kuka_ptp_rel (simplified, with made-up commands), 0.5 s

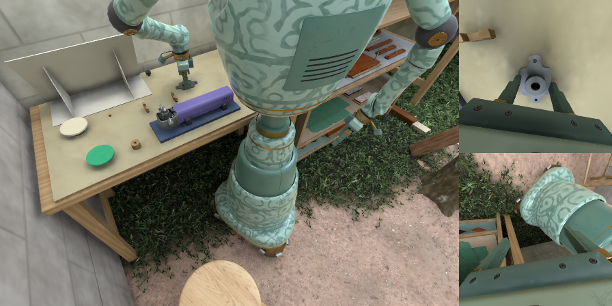R joints -31 40 -36 60 -53 27 -117, -23 -344 644, 11 44 -89, -53 78 32, 110. L joints 52 33 -90 73 81 -70 -32, 430 228 789, 0 0 -100, 99 -14 0, 57. Torso joints 454. Base. Camera -528 354 1408, 60 -21 -77, -34 -94 -1

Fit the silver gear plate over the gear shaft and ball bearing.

R: PTP_REL {A1 0.13, A2 -0.21, A3 0.07, A4 -0.41, A5 -0.02, A6 0.24, A7 -0.30}
L: PTP_REL {A1 1.17, A2 0.50, A3 -1.39, A4 1.15, A5 0.71, A6 0.04, A7 0.86}
L: GRIP(28.3)
SET_torso({t1 0.8})
